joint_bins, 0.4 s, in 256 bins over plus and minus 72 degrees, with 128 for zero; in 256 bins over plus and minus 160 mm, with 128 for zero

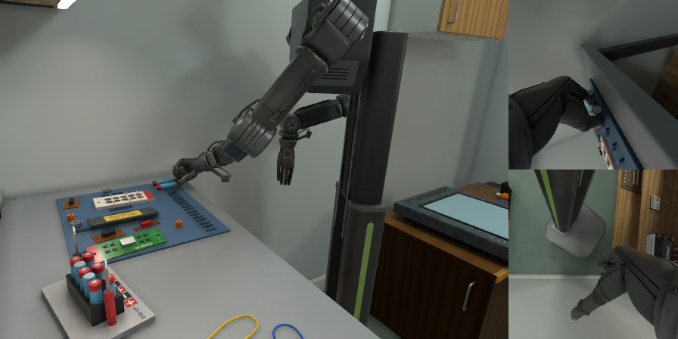R joints -58 10 -3 132 3 -72 -74, 87 -250 864, -5 -60 -80, 10 79 -60, 81, tips 13 -10 103, 18 89 104, 3 90 105, -11 90 102, -24 88 86. L joints 37 5 -94 72 -30 -60 32, 493 -67 878, 71 40 -58, -49 87 0, 5, tips 13 -26 104, 14 -51 106, 6 -36 59, -8 -34 53, -17 -33 48. Torso joints 901. Base. Camera 298 1018 1285, -6 -95 -31, -100 5 3

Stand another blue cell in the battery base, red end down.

128 128 128 128 128 128 128 255 128 128 128 128 128 128 128 128 128 128 128 128 128 128 128 135 137 130 154 137 119 117 0 128 128 128 128 128 128 128 128 126 128 128 127 128 128 127 128 128 128 128
